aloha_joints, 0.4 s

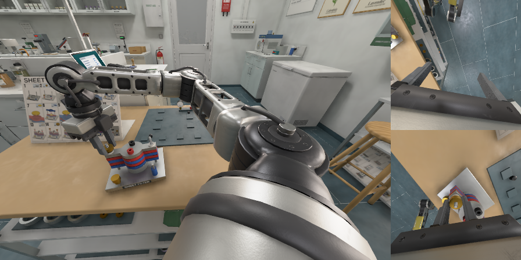R joints 92 45 -81 96 -88 100 36, 466 -212 931, 0 0 -100, 25 -97 0, 29. L joints 136 40 -99 82 124 -115 47, 407 223 1171, 0 0 -100, 0 100 0, 110. Torso joints 326. Base. Head -62 36. Camera 81 -77 1214, 38 -71 -59, -88 -47 0
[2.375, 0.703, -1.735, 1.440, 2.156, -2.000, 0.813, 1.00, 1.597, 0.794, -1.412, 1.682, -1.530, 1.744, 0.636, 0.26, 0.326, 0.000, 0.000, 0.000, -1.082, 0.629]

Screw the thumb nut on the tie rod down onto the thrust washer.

[2.376, 0.700, -1.734, 1.433, 2.156, -2.004, 0.811, 1.00, 1.627, 0.792, -1.448, 1.676, -1.511, 1.730, 1.517, 0.00, 0.324, 0.000, 0.000, 0.000, -1.082, 0.629]
